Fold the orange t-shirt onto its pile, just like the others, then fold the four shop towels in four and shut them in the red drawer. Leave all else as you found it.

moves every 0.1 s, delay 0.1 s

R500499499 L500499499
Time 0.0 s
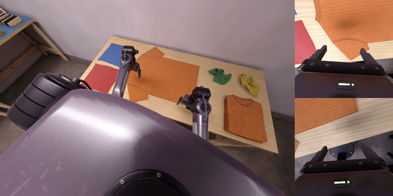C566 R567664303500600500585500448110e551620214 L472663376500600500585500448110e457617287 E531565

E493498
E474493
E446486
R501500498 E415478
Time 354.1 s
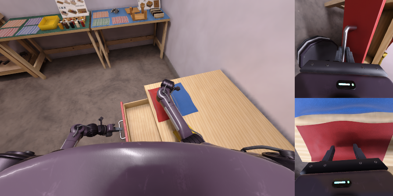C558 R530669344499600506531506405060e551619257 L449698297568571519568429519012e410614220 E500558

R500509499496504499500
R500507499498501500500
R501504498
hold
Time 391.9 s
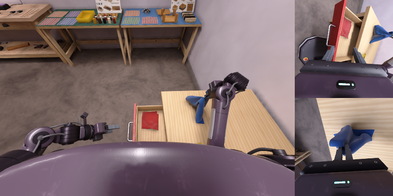C558 R595634331500597524503524403008e569621245 L454644285561574529573434515060e396589193 E500558

hold
hold
hold
hold
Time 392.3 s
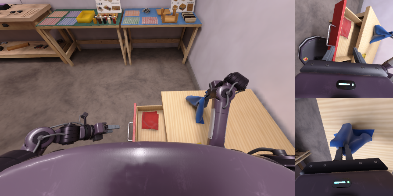C558 R595634331500597524503524403008e569621245 L454644285561574529573434515060e396589193 E500558

hold
hold
hold
hold
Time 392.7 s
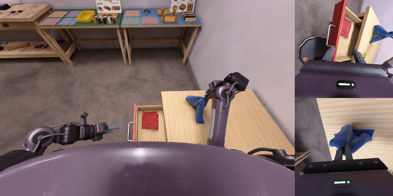C558 R595634331500597524503524403008e569621245 L454644285561574529573434515060e396589193 E500558

hold
hold
hold
R490500498500501498500
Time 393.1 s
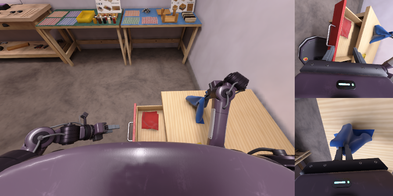C558 R595634331500597524503524403008e569621245 L454644285561574529573434515060e396589193 E500558

R481501497500501496500
R477501496500501495500
R477501496501501495500
R477502496501502495500
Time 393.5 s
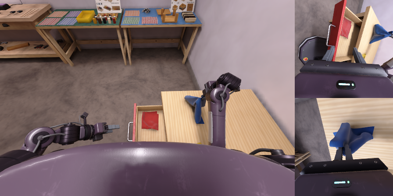C558 R589634331505597524503524403008e572621241 L454644285561574529574434515060e396589193 E500558

R477502497500502495500
R478504497500501495500
R479508497499501495500
R480510497499501495500
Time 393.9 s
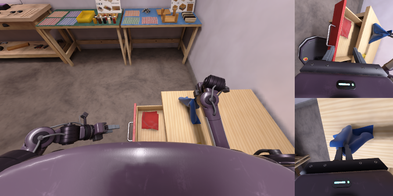C558 R579636330514596524503524403008e580619237 L454644285561574529573434515060e396589193 E500558

R480511497499501494500
R480511497499501494500
R480511497499501495500
R480511496499501496500
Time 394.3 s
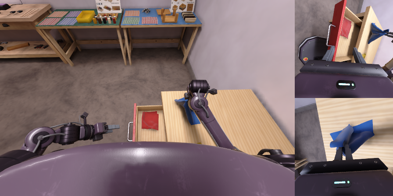C558 R569640329524595522503522403008e589615239 L454644285561574529573434515060e396589193 E500558

R480511497499501495500
R481513497499501495500
R483514498498501496500
R483515498498501496500
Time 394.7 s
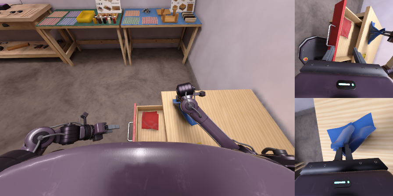C558 R561646328531593520503520402008e593612246 L454644285561574529574434515060e397589193 E500558

R483515499498501496500
R483515499498501495500
R483515498498500496500
R483515498498500496500
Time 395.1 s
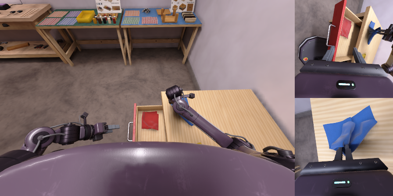C558 R553653328539591516503517401008e591612253 L454644285561574529574434516060e397589193 E500558

R482515498498501496500
R483515499498501496500
R483516499498500496500
R484516499498500496500
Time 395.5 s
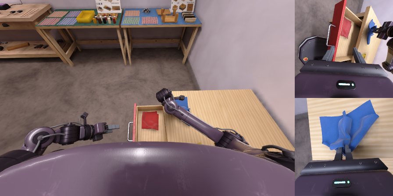C558 R545660328545588513503513401008e586612259 L454644285561574529573434516060e397589193 E500558

R485515498498501496500
R491509498
hold
hold
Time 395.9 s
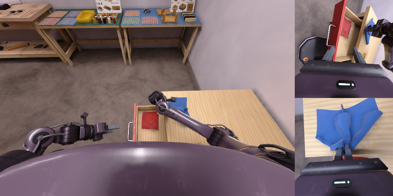C558 R540666327550586510503510401008e580613264 L454644285561574529573434516060e397589193 E500558

hold
R501499500
R500499500500500500522
hold
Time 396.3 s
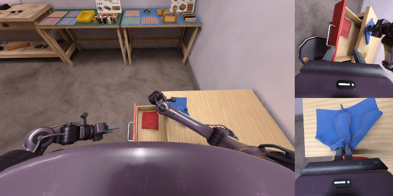C558 R539666327550586510503511401008e580613264 L454644285561574529573434515060e397589193 E500558

R500499499
R500498499
R499497498
R497494498 L501499502
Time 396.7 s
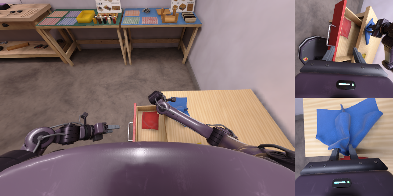C558 R539666327550586510503510401030e580613264 L454644285561574529573434515060e397589193 E500558

R495489498 L500499506
R491482497 L500500512
R489479497500499500530 L500500516
R491481500500497501500 L500499516502503503500
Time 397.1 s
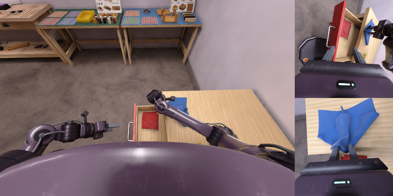C558 R536661327550586510503511401030e579612266 L454644288561574529573434516060e395591196 E500558

R494485502501495502500 L500499515504507506500
R498490504501493502500 L501498514506510508500
R500493507501491503500 L501498513507512509500
R501494508502489503500 L501498513508514510500
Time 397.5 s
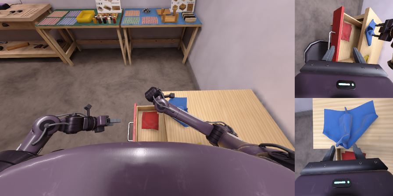C558 R533655328547587515510512401060e580611267 L454644295557577527579439505060e390592206 E500558

R501495508502489503500 L500499513508514511500
R501495508501490503500 L500498513508514511500
R501494509501490504500 L500498513508513511500
R501495508502489504500 L500498513507513510500
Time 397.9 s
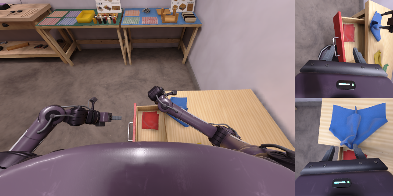C558 R533652332540589523525514404060e582612264 L453643301550583525586453481060e384591219 E500558

R501495508502489503500 L501498513507514510500e489492530
R501494508502490503500 L500498514508514511500e489488530
R501494508502490503500 L499498514508513511500e495494526
R501495507502490503500 L500498513508513510500e499498525
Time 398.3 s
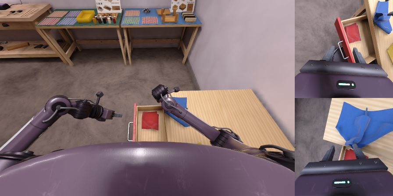C558 R533650336530590531539518410060e583613260 L453643308542587525586471458060e380588231 E500558

R500495507501490504500 L501498513508514510500e498496525
R500494508501489504500 L500498514508514511500e500498524
R500494508502489503500 L500498514508513511500e503499523
R500494507502490503500 L500498513507513510500e502498521
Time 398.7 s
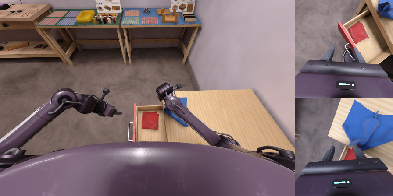C558 R533648339520591537552522417060e581616254 L453642314533590528578490438060e379586241 E500558

R500494507502490504500 L500497514507514510500e503500519
R500494507502490504500 L500497514508514511500e503498519
R500494507502490503500 L501497514508513511500e503498518
R500495507502490503500 L500498514508513510500
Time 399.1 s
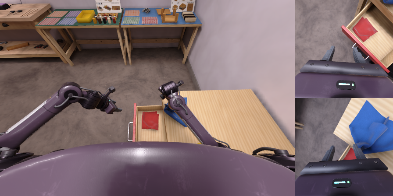C558 R533645343509590542563528427060e575620247 L453642321525591532563510423060e380585249 E500558

R501495506501491503500 L501498514507514510500
R501496503501494502500 L503499512505515510500e506500518
L505500510503516510500e505497522
L506500509502516510500e505495523
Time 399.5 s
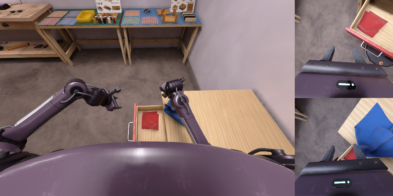C558 R533644346500590544570531436060e566622242 L453641327519591537543526413060e382586256 E500558

L506500508502516510500e505492523
L506500508503516509500e505492519
L506501508502516509500e506493519
L505501508502516510500e507493520
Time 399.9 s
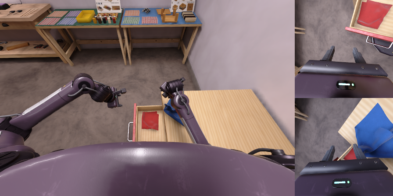C558 R533644346500590544571532437060e566622242 L455642331514592536516534407060e384582265 E500558

L505500509502516510500e507492520
L506500509502516509500e507492519
L506500509503515509500e508495516
L506500509503515510500e508493517
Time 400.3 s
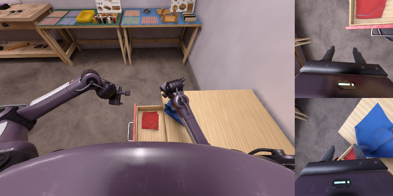C558 R533644346500590544571532437060e566622242 L457642335510593536487537408060e387579273 E500558

L506500509502516510500e509492517
L505500509502516510500
L505500508502516509500
L506500509502516509500
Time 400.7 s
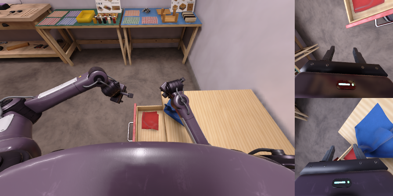C558 R533644346500590544571532437060e566622242 L459643340505593537460536416060e391576279 E500558

L506500509502516509500
L506500509503516510500
L505500509503515509500
L503500505501509505500
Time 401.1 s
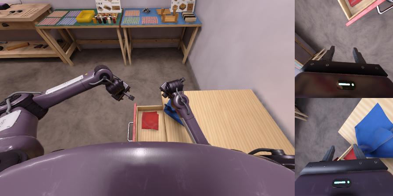C558 R533644346500590544571532437060e566622241 L462644344501592540436531430060e395576284 E500558

L501499501
hold
hold
hold
B500500499
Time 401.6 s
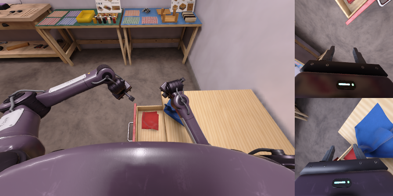C558 R533644346500590544571532437060e566622241 L463644346500591541429529436060e396576285 E500558

B499504494
B498510483
B497517470
B496524459
